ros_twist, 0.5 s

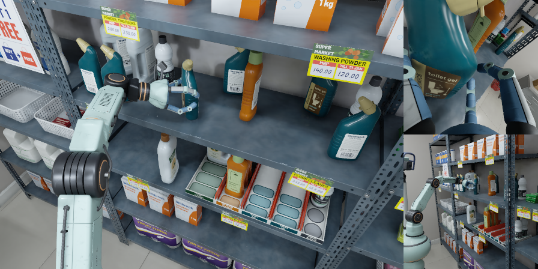R 675 38 486, 53 -80 -26, -83 -55 0, 88, tips 0 -113 127, 18 11 147, -19 11 147. Base. Camera -39 -314 1071, 66 30 -69, 41 -91 0

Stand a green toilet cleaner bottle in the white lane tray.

twist: {linear: {x: 0.000, y: 0.000, z: 0.000}, angular: {x: 0.00, y: 0.00, z: 0.00}}
gripper: {position: 0.063}
thumb: {thumb_x: 0.000, thumb_y: 0.060, thumb_z: 0.039}
index: {index_x: 0.000, index_y: 0.000, index_z: 0.000}
middle: {middle_x: 0.000, middle_y: 0.000, middle_z: 0.000}
cmd_vel: {linear: {x: 0.000, y: 0.000}, angular: {z: 0.000}}
